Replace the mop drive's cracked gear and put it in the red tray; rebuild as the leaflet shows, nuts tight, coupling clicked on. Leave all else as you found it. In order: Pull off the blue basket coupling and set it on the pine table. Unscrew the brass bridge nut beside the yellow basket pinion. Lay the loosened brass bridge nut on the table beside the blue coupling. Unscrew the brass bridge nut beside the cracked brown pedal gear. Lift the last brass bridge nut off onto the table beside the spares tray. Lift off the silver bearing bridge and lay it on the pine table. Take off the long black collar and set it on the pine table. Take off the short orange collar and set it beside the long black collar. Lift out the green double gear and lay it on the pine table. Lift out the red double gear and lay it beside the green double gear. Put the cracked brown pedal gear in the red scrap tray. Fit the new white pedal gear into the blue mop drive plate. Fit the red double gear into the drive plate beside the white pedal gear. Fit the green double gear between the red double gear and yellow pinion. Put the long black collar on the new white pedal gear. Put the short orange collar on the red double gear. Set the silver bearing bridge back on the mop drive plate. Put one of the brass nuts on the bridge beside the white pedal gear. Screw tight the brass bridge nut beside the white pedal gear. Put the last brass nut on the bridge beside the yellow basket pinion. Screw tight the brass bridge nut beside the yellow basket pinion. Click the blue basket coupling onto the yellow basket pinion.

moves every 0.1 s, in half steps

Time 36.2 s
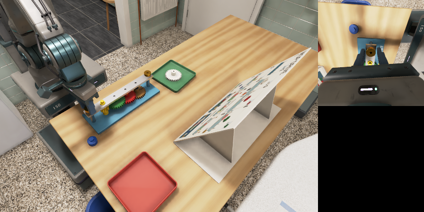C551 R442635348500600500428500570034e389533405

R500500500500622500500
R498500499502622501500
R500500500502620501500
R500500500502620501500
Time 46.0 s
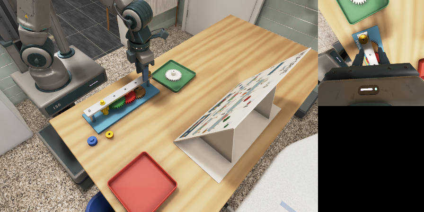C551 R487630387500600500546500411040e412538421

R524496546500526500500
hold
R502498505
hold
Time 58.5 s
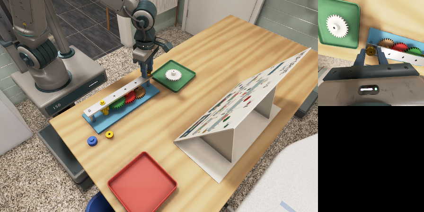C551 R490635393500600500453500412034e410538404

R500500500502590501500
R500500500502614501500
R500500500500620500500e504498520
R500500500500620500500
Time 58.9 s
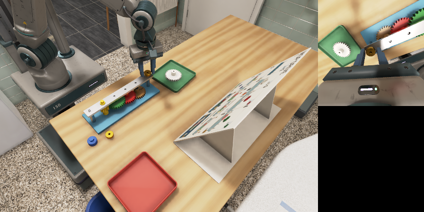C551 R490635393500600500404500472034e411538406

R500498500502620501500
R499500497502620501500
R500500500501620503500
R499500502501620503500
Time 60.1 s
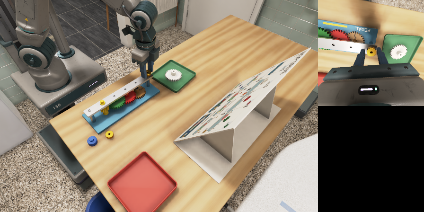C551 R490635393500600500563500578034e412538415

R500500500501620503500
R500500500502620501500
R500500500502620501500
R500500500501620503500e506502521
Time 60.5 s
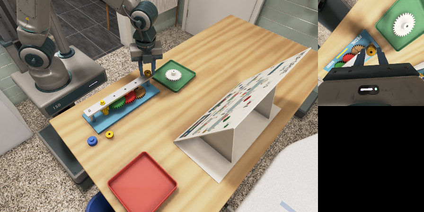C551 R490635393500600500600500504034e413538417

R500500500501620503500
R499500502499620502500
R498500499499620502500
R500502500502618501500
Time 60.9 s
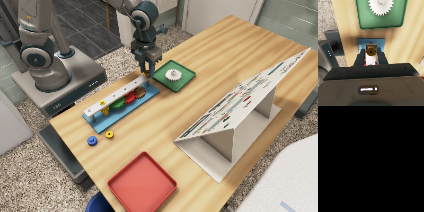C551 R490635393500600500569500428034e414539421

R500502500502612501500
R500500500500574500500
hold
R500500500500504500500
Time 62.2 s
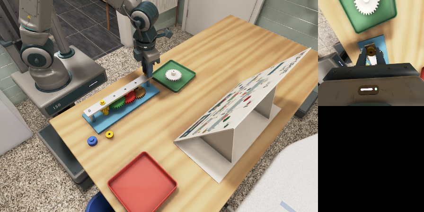C551 R490635393500600500561500420025e415539422

R500498500499380497500
R500498500499380497500
R500498500499380497500
R500498500499380497500
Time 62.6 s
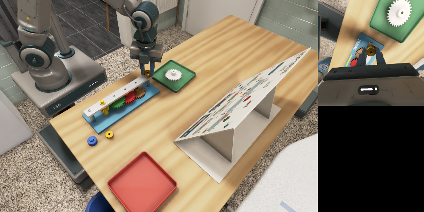C551 R490635393499600500600501492025e414538418

R500498500499380496500
R499498502499380496500
R499498502499380496500e492498493
R497498501499380497500
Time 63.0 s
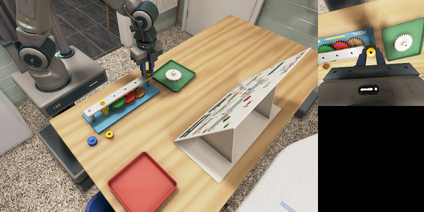C551 R490635393499600500572501570025e413538415

R498496499499380497500
R498496499501380498500
R498496499501380498500
R498496499499380497500
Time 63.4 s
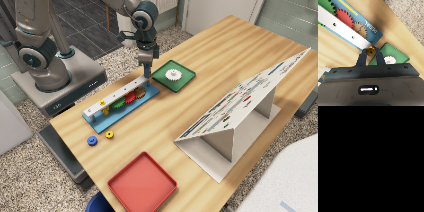C551 R490635394499600500495500600025e412538413

R498496499499382497500
R498496499499382497500
R498496499499380497500
R498496499499380497500
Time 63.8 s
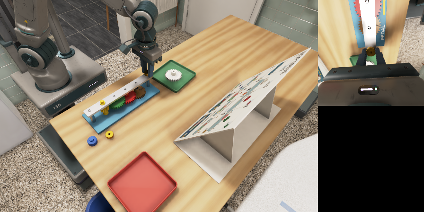C551 R490635394500600500423500563025e411538410

R498496499499380497500
R498496499499380497500
R498496499499380497500
R498496499499380497500
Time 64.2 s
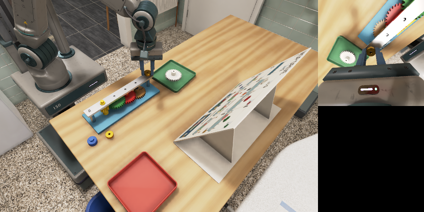C551 R490635394499600500401499484025e411538407

R498496499499380497500
R500496500499380497500
R500496500499388497500
R500496500499428497500
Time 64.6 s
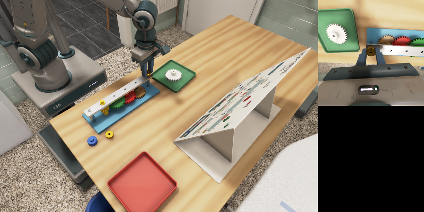C551 R490635394499600500445499416025e411538404

R500496500501470498500
hold
hold
R500496500501500498510
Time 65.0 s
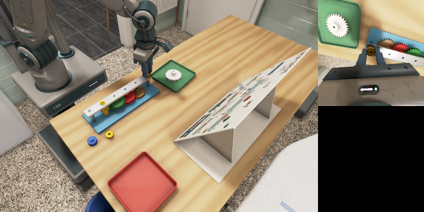C551 R490635394499600500457500410025e410538403

R500496500501500498509
R500500500500508500500
R500502500500548500500
R498500499500592500500e502498518
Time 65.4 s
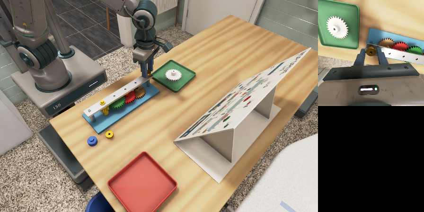C551 R490635393500600500446500416034e410538404

R498498499502614501500
R500500500502618501500
R501500498502620501500
R498500499500620500500
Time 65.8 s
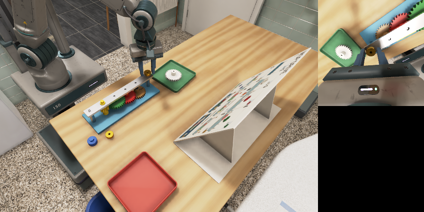C551 R490635393500600500402500482034e411538407

R500500500500620500500
R500500500502620501500
R500500500502620501500
R500500500501620503500
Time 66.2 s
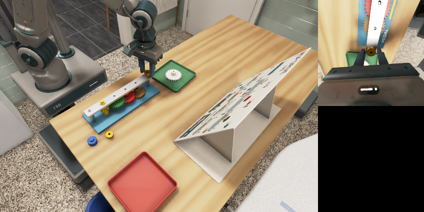C551 R490635393500600500422500562034e411537409

R500500500501620503500
R500500500501620503500e506500519
R500500500502620501500
R499500502500620500500
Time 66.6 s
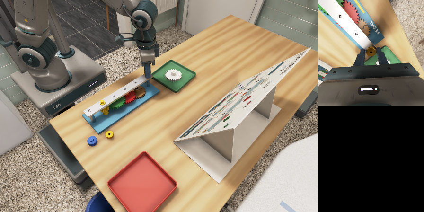C551 R490635394500600500494500600034e412538413

R501500498500620500500
R500500500502620501500
R500500500502620501500
R500500500501620503500
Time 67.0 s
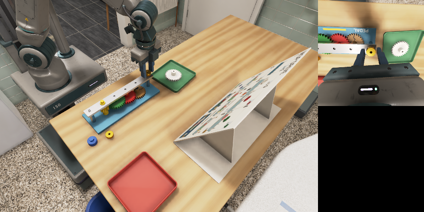C551 R490635393500600500571500570034e412538415

R500500500501618503500
R500500500502618501500e506504519
R498500499502620501500
R498500499501620503500
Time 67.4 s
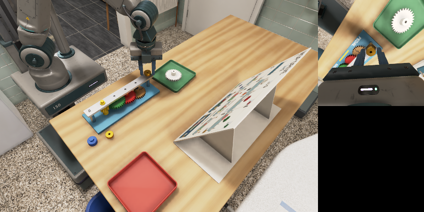C551 R490635394500600500600500494034e413538419

R500502500501620503500
R500502500499620502500
R500500500500620500500
R500500500502612501500
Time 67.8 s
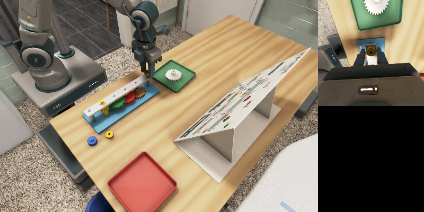C551 R490635393500600500561500421034e414539422

R500500500502572501500
R500500500500530500500
hold
hold
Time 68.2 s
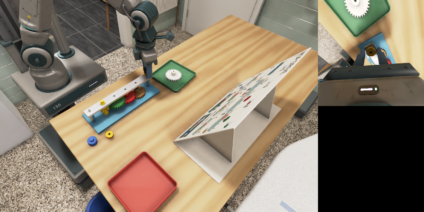C551 R490635393500600500532500405034e415539423

R500500500499498502466
hold
hold
hold
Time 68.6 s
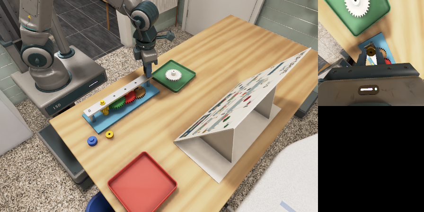C551 R490635393500600500533500406025e415539423

R500500500500492500500
R500500500501454498500
R500498500501410498500
R500498500499386497500
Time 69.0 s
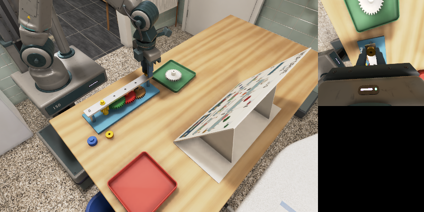C551 R490635393499600500568501427025e415539421

R500498500499380497500
R500498500499380497500
R499498502499380497500
R499498502499380497500
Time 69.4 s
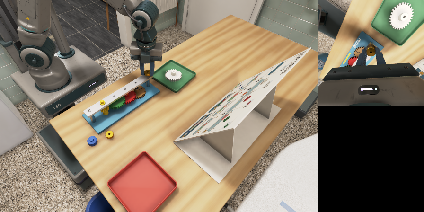C551 R490635393499600500600501492025e414538418

R499498502499380496500e494496492
R499498502499380496500
R499498502499380497500
R499498502501380498500
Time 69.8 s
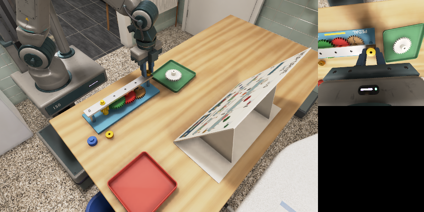C551 R490635393499600500572501569025e413538416

R499498502501380498500
R499498502499380497500
R499498502499380497500
R499496502501380498500
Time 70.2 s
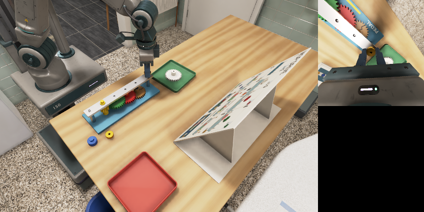C551 R490635394500600500486500599025e412538413

R499496502501380498500
R500496500499380497500
R500496500499380497500
R500496500499380497500
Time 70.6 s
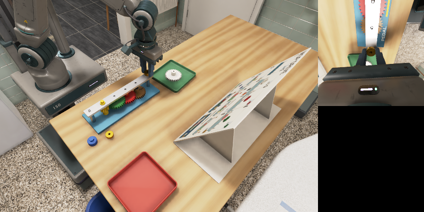C551 R490635394499600500416499555025e412538410

R500496500499380497500
R500496500499380497500
R500496500499380497500
R500496500499382497500
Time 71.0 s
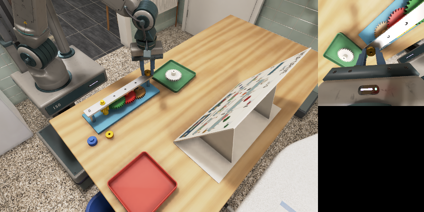C551 R490635394499600500404499474025e411538407

R500496500499382497500
R500496500501380498500
R500496500501388498500e494500494
R500496500501426498500
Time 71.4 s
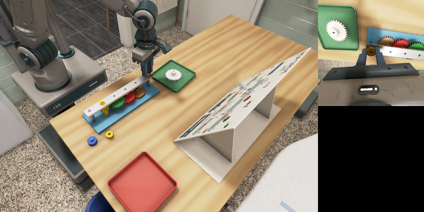C551 R490635394499600500451499413025e411538404

R500496500501470498500
hold
hold
R500496500501500498510
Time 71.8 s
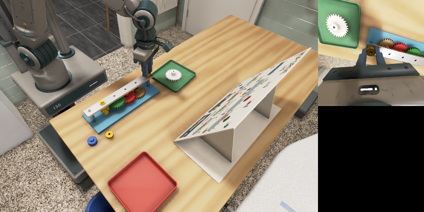C551 R490635394499600500456499410025e411538404

R500496500501500498509
R499498502501508498500
R500502500500548500500
R498502499502592501500
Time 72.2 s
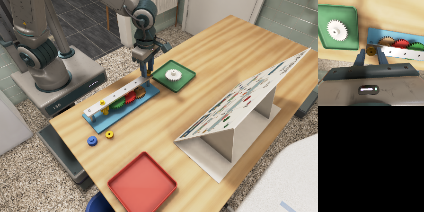C551 R490635394500600500438500421034e410538405

R498500499502616501500
R498500499500620500500
R500500500500622500500
R500500500502622501500
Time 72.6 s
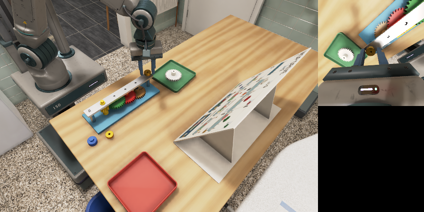C551 R490635394500600500400500495034e410538407

R500500500502622501500
R500500500502620501500
R500500500501620503500e506500519
R500500500501622503500
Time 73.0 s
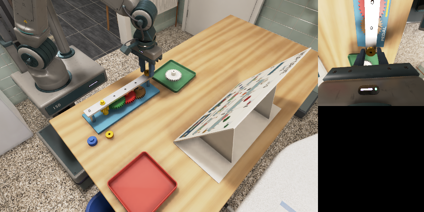C551 R490635393500600500430500572034e411538410

R502500501499622502500
R500500500500622500500
R500500500502622501500
R498500499502622501500
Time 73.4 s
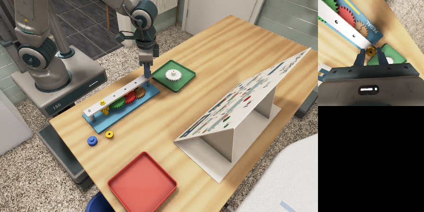C551 R490635394500600500509500600034e412538413

R501500498502620501500
R500500500502620501500
R500500500501622503500
R500500500501622503500
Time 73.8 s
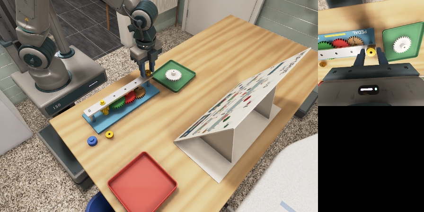C551 R490635394500600500581500558034e412538415

R500500500501622503500e506502521
R498500499500620500500
R500500500500620500500
R500500500502614501500
